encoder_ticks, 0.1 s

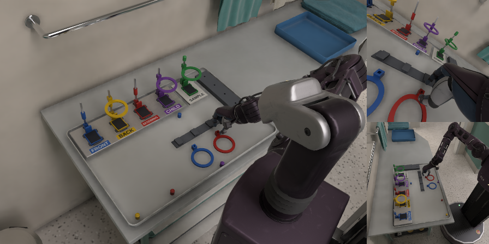R joints 31 96 -76 122 15 -37 103, 348 -396 802, 5 11 -99, 90 -43 0, 15, tips 13 20 104, 13 59 105, 5 36 62, -8 34 56, -18 33 50. Torso joints 635. Base. Camera 49 306 1684, 35 -55 -76, -80 -60 7
2405,3141,1181,3436,2217,1627,3216,15,13,20,104,13,59,105,5,36,62,-8,34,56,-18,33,50,635,0,0,2048

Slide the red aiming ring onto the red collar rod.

2399,3122,1161,3420,2166,1627,3260,15,13,19,104,13,59,105,5,36,61,-8,34,56,-18,33,50,635,0,0,2048
